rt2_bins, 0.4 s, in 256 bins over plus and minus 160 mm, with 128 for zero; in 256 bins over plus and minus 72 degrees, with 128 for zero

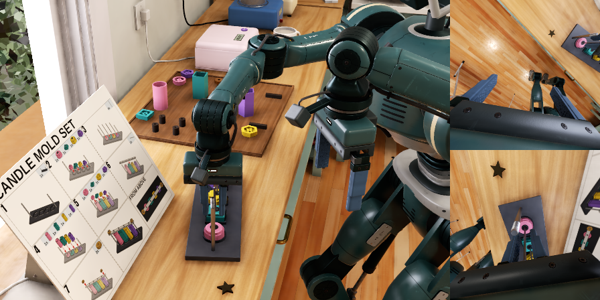R 523 102 87, 0 -1 -100, 96 -28 0, 22. L 380 336 284, 0 0 -100, 0 -100 0, 110. Base. Camera 733 1017 786, -21 -83 -51, -97 24 0

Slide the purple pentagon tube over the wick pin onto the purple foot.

0 128 127 151 128 128 128 204 128 128 128 128 128 128 0 128 128 128
